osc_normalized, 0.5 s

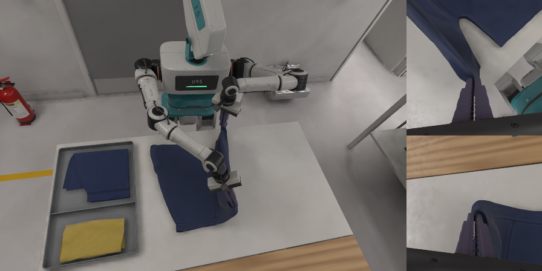R 675 119 153, 39 40 -83, 1 -90 -43, 4. L 298 123 227, 0 6 -100, -61 -79 -5, 4. Base. Camera 995 -176 1194, -54 16 -83, 13 99 11

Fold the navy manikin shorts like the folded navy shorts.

[0.021, -0.274, 0.023, -0.076, -0.034, 0.084, 0.98, 0.024, -0.399, -0.019, -0.064, -0.011, -0.167, 0.97, 0.000, 0.000, 0.000]
